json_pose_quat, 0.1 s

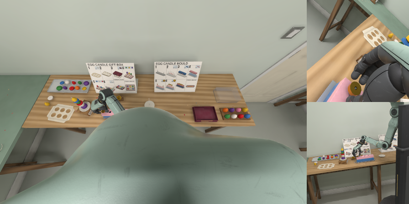R 494 330 903, 1 0 -100, 13 99 0, 35, tips 19 29 149, 31 83 150, 8 83 150, -13 48 80. Base. Camera 90 -15 1714, 43 -10 -90, -23 -97 0
{"arm": {"position": [0.494, 0.330, 0.903], "rotation": [0.007, 0.065, 0.998, 0.001], "gripper": 0.035, "thumb": [0.019, 0.029, 0.149], "index": [0.031, 0.083, 0.150], "middle": [0.008, 0.083, 0.150], "ring": [-0.013, 0.048, 0.080]}, "base": [0.000, 0.000, 0.000]}

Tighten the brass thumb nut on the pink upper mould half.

{"arm": {"rotation": [0.002, -0.105, 0.994, -0.002], "gripper": 0.032, "thumb": [0.019, 0.031, 0.149], "index": [0.031, 0.080, 0.150], "middle": [0.008, 0.081, 0.150]}}
